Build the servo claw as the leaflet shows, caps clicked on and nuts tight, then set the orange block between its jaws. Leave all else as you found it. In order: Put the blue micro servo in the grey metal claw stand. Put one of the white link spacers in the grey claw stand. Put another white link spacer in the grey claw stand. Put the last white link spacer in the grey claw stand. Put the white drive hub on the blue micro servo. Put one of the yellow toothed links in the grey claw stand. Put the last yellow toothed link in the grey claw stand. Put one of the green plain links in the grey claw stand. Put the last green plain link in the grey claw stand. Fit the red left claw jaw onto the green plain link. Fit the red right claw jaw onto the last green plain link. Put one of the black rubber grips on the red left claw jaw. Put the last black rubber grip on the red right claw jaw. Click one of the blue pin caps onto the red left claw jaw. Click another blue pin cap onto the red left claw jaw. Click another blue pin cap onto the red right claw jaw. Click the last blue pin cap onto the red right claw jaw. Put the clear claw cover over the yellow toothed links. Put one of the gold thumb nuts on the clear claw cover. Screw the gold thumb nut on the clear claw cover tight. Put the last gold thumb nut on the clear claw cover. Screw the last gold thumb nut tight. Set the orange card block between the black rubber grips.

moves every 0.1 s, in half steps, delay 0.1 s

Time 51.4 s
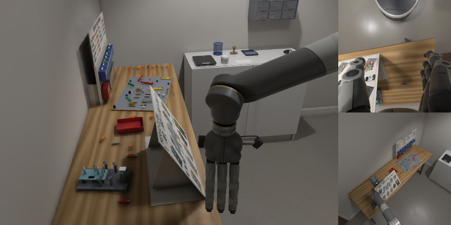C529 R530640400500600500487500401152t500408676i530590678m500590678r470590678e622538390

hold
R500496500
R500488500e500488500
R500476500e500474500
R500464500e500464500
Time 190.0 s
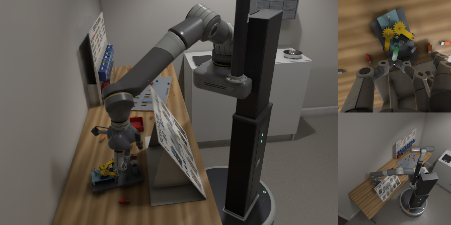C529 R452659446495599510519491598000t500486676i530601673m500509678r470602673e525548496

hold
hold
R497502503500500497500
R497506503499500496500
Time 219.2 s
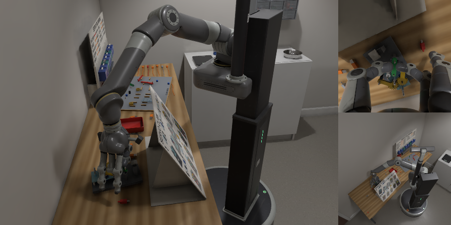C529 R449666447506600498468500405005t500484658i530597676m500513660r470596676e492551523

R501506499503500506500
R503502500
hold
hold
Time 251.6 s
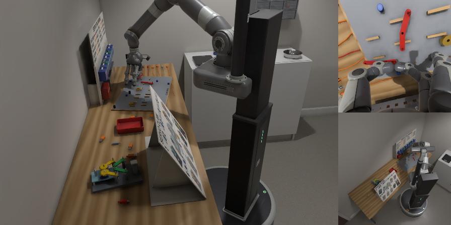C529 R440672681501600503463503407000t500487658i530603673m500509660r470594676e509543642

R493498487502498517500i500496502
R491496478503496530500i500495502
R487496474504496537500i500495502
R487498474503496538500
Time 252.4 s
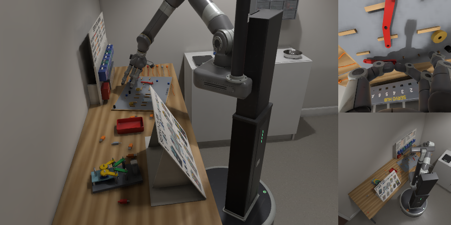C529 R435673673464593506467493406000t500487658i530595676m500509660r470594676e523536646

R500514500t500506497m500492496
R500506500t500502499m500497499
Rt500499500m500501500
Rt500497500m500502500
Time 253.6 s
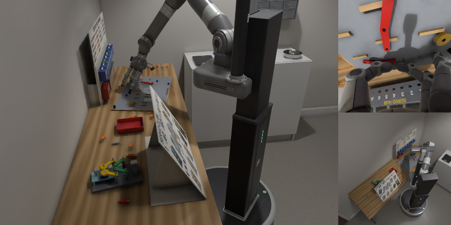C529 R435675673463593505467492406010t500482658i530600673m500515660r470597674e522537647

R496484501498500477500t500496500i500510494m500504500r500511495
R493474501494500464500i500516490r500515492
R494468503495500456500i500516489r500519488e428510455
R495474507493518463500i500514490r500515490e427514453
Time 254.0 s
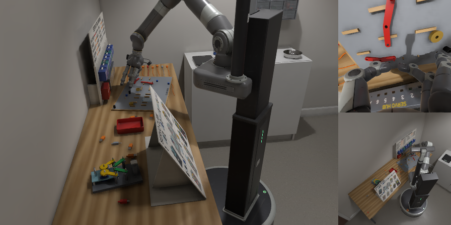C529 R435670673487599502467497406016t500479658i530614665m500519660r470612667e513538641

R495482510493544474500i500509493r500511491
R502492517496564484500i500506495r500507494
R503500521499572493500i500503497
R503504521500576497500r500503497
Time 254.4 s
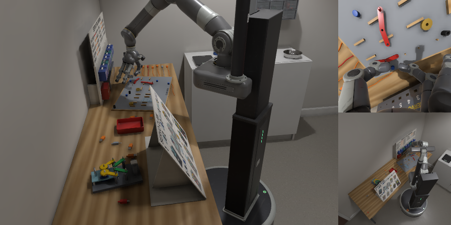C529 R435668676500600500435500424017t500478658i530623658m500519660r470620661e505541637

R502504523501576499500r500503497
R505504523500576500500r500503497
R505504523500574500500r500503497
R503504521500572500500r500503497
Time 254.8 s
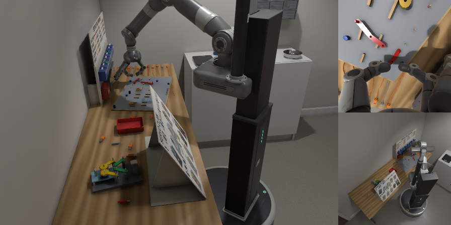C529 R436669681501600500404501473018t500478658i530624657m500519660r470618663e502543635

R502504520500568500500t500503500m500497500r500507494
R504504516500556500500t500502500m500497499r500507494
R502502514501544501500m500498500r500507494
R502502509501530499500t500501499m500498499
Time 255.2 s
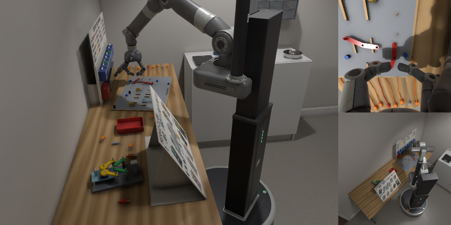C529 R436670685501600499402501521014t500480658i530624657m500517660r470623659e499545633

R501500504501518499500t500504498i500496504m500494497r500498501
R500500503500510500500t500499500i500501500m500499500r500500499
R501500501500506500500t500502499i500498502m500496498r500499501
R501500501500504500500t500499501i500501499m500501501r500503498
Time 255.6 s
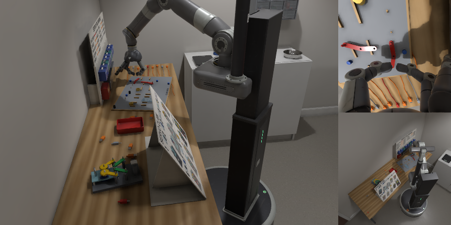C529 R437670686501600500406501534009t500481657i530624658m500514659r470623658e498546633

Rt500502499i500499500m500497499r500498502
Rt500501501i500504496m500503502r500500499
Rr500501499
Ri500505496r500505496
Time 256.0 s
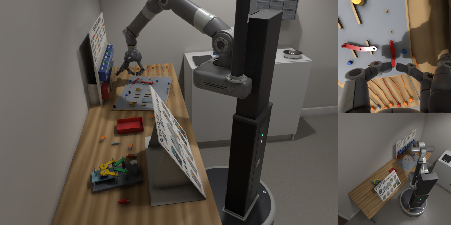C529 R437670686501600500406501535008t500482657i530620661m500514659r470620661e498546633

Ri500505496
Rr500503497
hold
R500502500
R501510499500504500500
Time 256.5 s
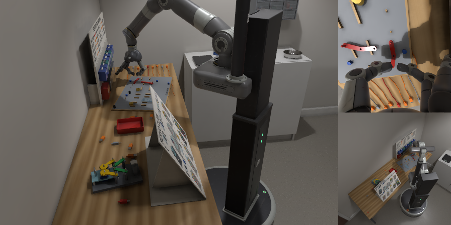C529 R437670686501600500406501535010t500482658i530624658m500516660r470625657e498546633

R502520496500510500500
R502530496500508500500
R501534499500504500500
R500528500
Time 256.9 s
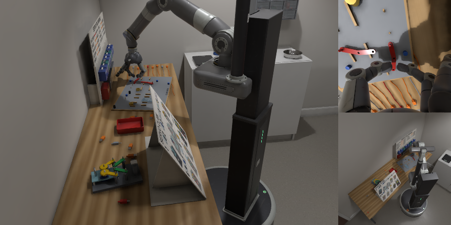C529 R437675685501600500408501540010t500482658i530623658m500516660r470625657e496549633

R501520499501502501500
hold
R500502500
hold
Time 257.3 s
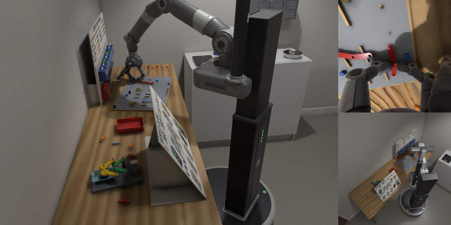C529 R437679685501600500409501541010t500482658i530623658m500516660r470625657e496550634

R500500500t500505500m500495500
hold
R500496500t500505500m500495500
R500492500t500501499i500501499m500497498r500499501
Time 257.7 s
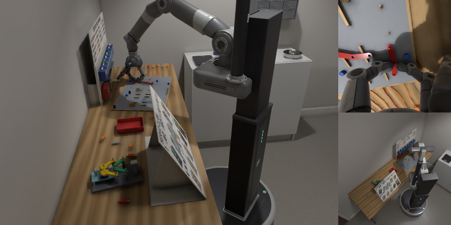C529 R437679685501600500409500541006t500484658i530623658m500514661r470625657e496550634

R500486500t500502497i500498501m500495496r500494505
R500476500t500504497i500496503m500492496r500493506
R501472499t500505497i500495504r500492506
R500472500t500506497i500497502m500492496r500492506
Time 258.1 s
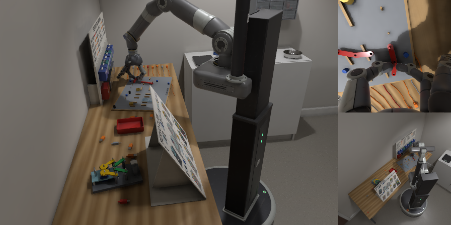C529 R437675685500600500409500541005t500484658i530617664m500513660r470620661e497547633

R500476500i500499501m500491495r500492506
Rt500507496i500499500m500490495r500492505
R500498500499500499500r500492505
Rt500508495i500499501m500489494r500492505
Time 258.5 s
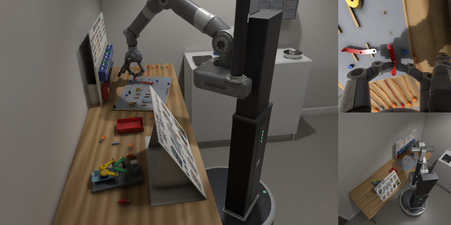C529 R437671685500600500409500541005t500484659i530612667m500513660r470611667e498545632

Ri500492505m500488493r500492504
R502498493t500509495i500492505r500492505
R504494478500496500500i500494504r500492504
R506492456500492500500i500495503
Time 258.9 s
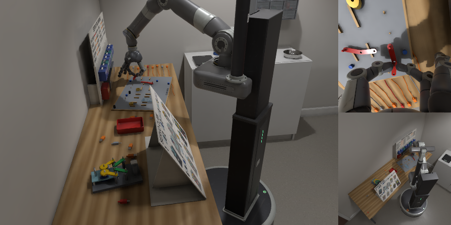C529 R437671684501600500409501541005t500484659i530605671m500513661r470600674e498544631

R508488432500490500500
R511484411500488500500
R513482401500488500500
R513482393500486500500i500498500r500498501
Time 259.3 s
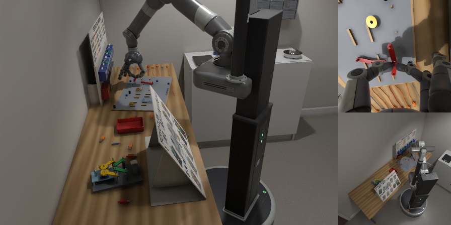C529 R439669671501600500406501534005t500485659i530602674m500513661r470596675e499536625

R514482392500484500500
R516482390499484499500i500498501
R514482392499484499500i500495502
R513482390499484499500
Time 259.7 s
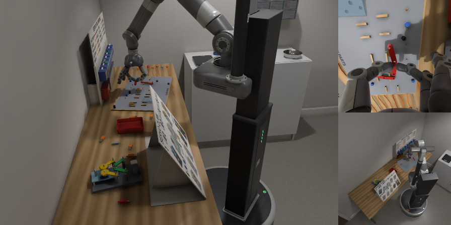C529 R442665647500600500403500523005t500485659i530599674m500513661r470595676e502524614

R513484390499484499500
R512484391499482499500
R510486393499480499500
R509488391500478500500
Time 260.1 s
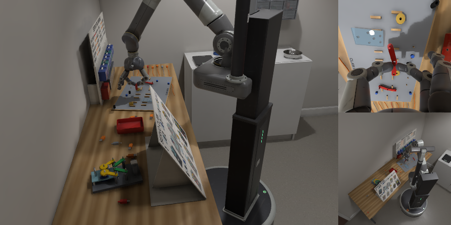C529 R445660620500600500400500508005t500485659i530594676m500513661r470595676e506514599

R507488390500478500500
R507488390499476499500
R505490390499474499500
R502492390499472499500
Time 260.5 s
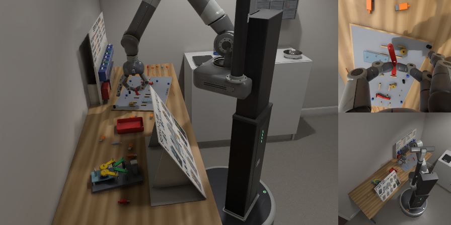C529 R447658595500600500401500490005t500485659i530594676m500513661r470595676e508510589

R503494391500470500500
R502494390500470500500
R500492388497468500500
R499494390497466500500
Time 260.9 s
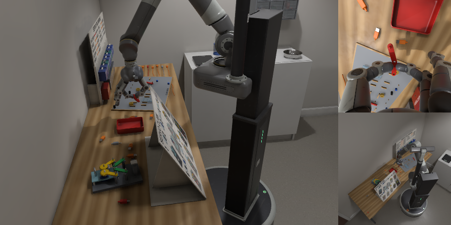C529 R448657574500600501405500470005t500485659i530594676m500513661r470595676e508509581

R497496391500466500500
R498498388500466500500
R498498388500464500500
R495498391499462501500
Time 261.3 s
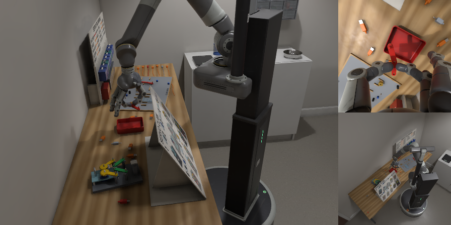C529 R447656549500600500416500446005t500485659i530594676m500513661r470595676e506511572

R495500391497460500500
R495500391499460499500
R495500391500460500500
R495500388499460501500
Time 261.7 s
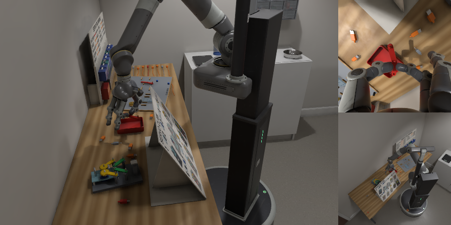C529 R446656521501600500439501421005t500485659i530594676m500513661r470595676e501516561

R496500389499460501500
R496500389499460501500
R496500389499460501500
R498500388499458501500
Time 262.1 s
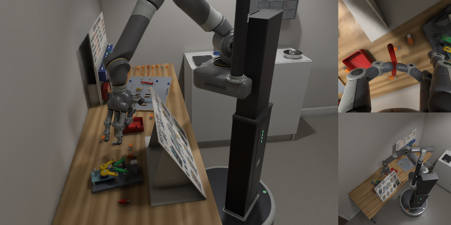C529 R445656500500600500462500407005t500485659i530594676m500513661r470595676e497522553

R499500390499456501500
R500500391499456501500
R503500391500456500500
R510500390501454501500
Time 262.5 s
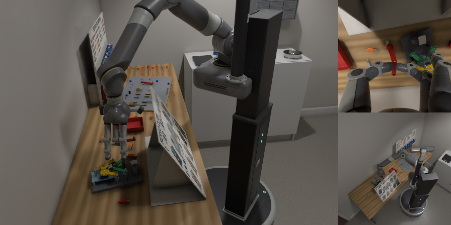C529 R445656475500600500495500400005t500485659i530594676m500513661r470595676e493531541

R517500395500450503500
R521504405499450501500
R519512426499460501500
R513522452499474501500
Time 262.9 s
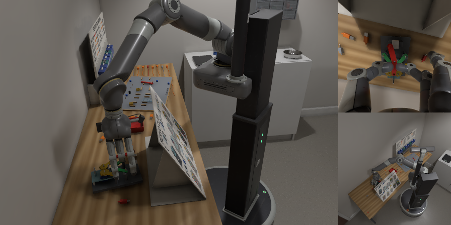C529 R449656449500600501536501407005t500485659i530594676m500513661r470595676e493545525

R507524478499488501500
R502520493499496501500
R500514500
hold
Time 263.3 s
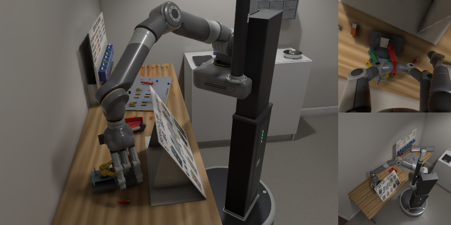C529 R450661445500600501544501410005t500485659i530594676m500513661r470595676e493549522

R501502501
hold
hold
hold
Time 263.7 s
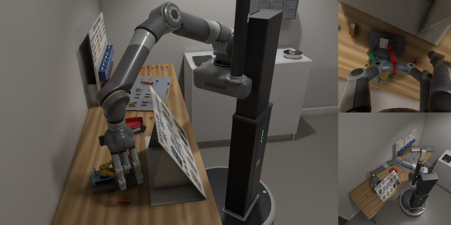C529 R450662445499600500544501410005t500485659i530594676m500513661r470595676e493549523

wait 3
R499504501503498500500
R499508501
R500510500501500499500
R500508500
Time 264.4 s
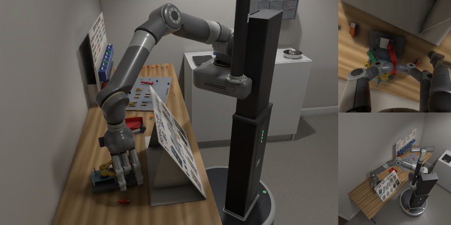C529 R450663445500600502545502411005t500485659i530594676m500513661r470595676e493550522

R501506501
R501506501
hold
hold
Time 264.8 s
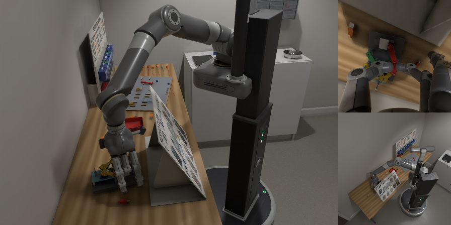C529 R450665445500600502545502411005t500485659i530594676m500513661r470595676e493551521

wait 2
R500502500
R500506500501500501500
R500506500
R500506500
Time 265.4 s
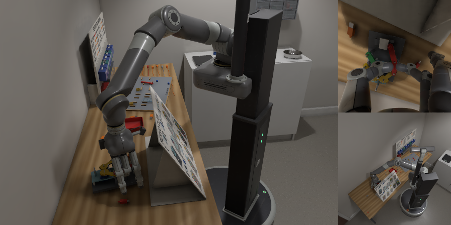C529 R450665445500600502545502411005t500485659i530594676m500513661r470595676e493552521

hold
R501506501
R501508501
hold
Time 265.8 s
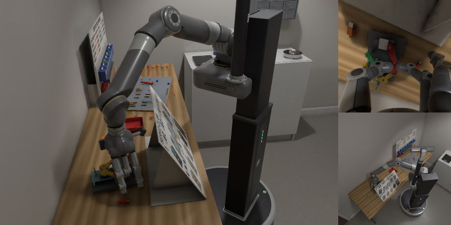C529 R450666445499600502545503411005t500485658i530594676m500513661r470595676e493552521

Rt500509494m500488494
hold
Rt500507496m500491496
Rt500502499m500497499
Rt500499500m500501500
Rt500498500m500502500
Rt500496500m500504500
Rt500495500m500504500
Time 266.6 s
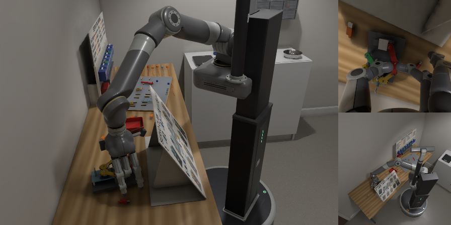C529 R450667445499600503545503410007t500484658i530594676m500514660r470595676e493552521

Rm500503500
hold
R500496500
R500480500
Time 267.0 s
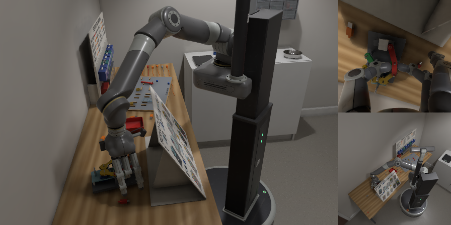C529 R450667445499600503545503411014t500480658i530594676m500518660r470595676e493552521

R498464504500502500500t500498500i500511494m500502500r500511494
R498456524499516499500i500520489r500519489
R497458549499532499500t500499500i500520488r500520488
R492474580500552500500i500518488r500518488
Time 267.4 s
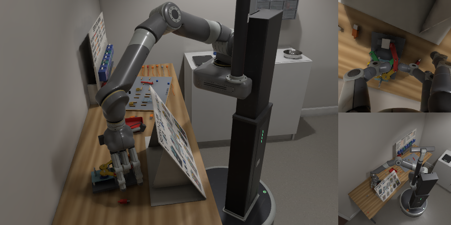C529 R450660447500600502540502408017t500479658i530604671m500519660r470604672e493547523

R492496603500566500500i500512491r500512491
R494506612497568500500i500508494r500508494
R497504612499566499500i500504497r500504496
R501504610500562500500i500502498r500502498
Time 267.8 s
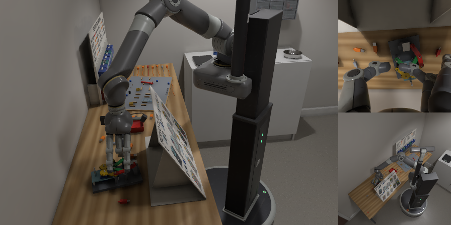C529 R448658468500600501495501400018t500478658i530623659m500520660r470622659e494534536

R504506611500560500500
R504506611501558499500r500503497
R504504611501558499500i500504497r500503497
R507506611501558499500r500503497
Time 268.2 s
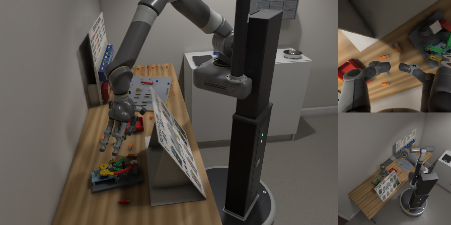C529 R449659496500600500445500416018t500478658i530621660m500520660r470620661e498522550

R508506609501556499500i500503497
R505506609500556500500r500503497
R505504609500556500500r500506495
R507504611500558497500
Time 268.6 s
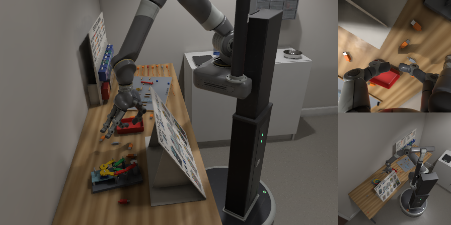C529 R450661520500600500414500448018t500478658i530625657m500520660r470618663e502515559

R507506611501556499500r500505496
R505506609500556500500r500503497
R507506608500556500500
R508506609501556499500
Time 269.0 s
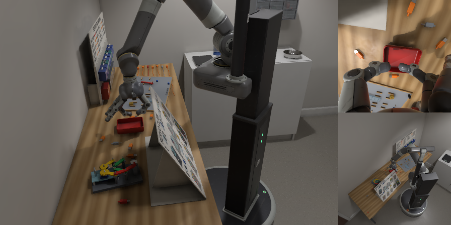C529 R451662541500600500401500485018t500478658i530625657m500520660r470623658e504513565

R507506611501556499500
R507506611500556500500
R507506611500556500500
R508506609501554499500
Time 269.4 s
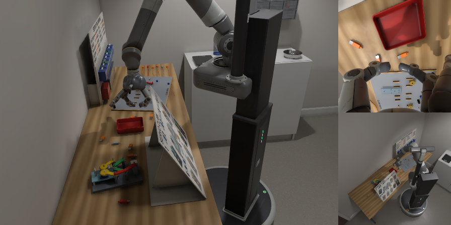C529 R452663566500600499404501529018t500478658i530625657m500520660r470625657e505511574

R508506609501554499500
R508506609500556500500
R507506611501556501500
R507504611501556501500
